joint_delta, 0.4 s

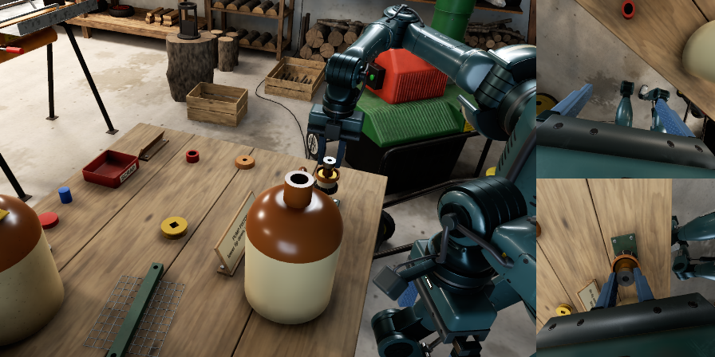R joints 108 68 -107 124 -85 86 -13, 367 -278 152, 0 -1 -100, -93 38 -1, 28. L joints 96 56 -83 125 99 -98 70, 358 201 200, 0 0 -100, 0 -100 0, 110. Torso joints 328. Base. Camera 607 493 665, -11 -80 -58, -99 10 4

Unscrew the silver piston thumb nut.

R498499503502499500004490 B500500500
